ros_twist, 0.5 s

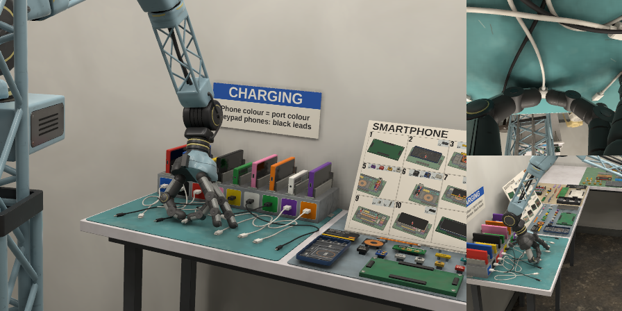R 601 -269 11, -46 4 -89, -27 -96 10, 5, tips 0 -16 157, 30 114 166, 0 12 160, -30 97 175. Camera -938 -542 495, 97 10 -20, 12 -99 5

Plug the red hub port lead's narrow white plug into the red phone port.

twist: {linear: {x: -0.001, y: 0.000, z: 0.040}, angular: {x: 0.03, y: 0.11, z: 0.00}}
gripper: {position: 0.000}
thumb: {thumb_x: 0.000, thumb_y: -0.004, thumb_z: 0.002}
index: {index_x: 0.000, index_y: -0.019, index_z: 0.011}
middle: {middle_x: 0.000, middle_y: 0.007, middle_z: 0.007}
ring: {ring_x: 0.000, ring_y: 0.000, ring_z: -0.001}
